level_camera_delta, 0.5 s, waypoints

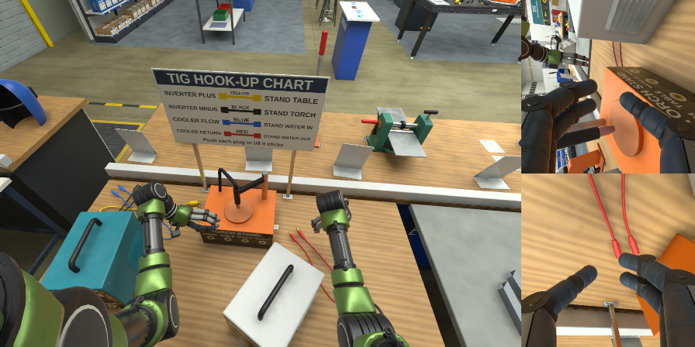R 241 825 472, -18 97 12, -93 -13 -34, 23, tips 0 -20 145, 12 20 147, -12 20 147. L -164 753 436, 91 40 -7, -40 92 0, 24, tips 0 21 145, 12 -20 146, -12 -20 146. Base. Camera 978, 0 74 67, 100 0 0

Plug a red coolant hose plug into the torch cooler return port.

R507502501500500501501t500500500i500501500m500501500 L507500501500500500501t500500500i500500500m500500500 B535396520
